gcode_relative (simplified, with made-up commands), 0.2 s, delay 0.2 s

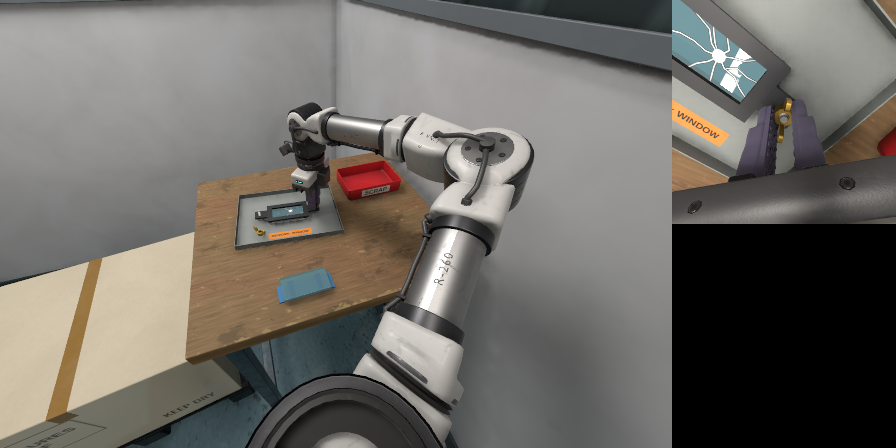R 781 104 33, 1 0 -100, 94 -35 1, 14. Base. Head 4 45. Camera 251 6 486, 70 5 -71, 7 -100 0

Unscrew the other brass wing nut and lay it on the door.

G91 G1 X0.0 Y-0.1 Z0.0 A0.0 B0.0 C25.1 S0.3
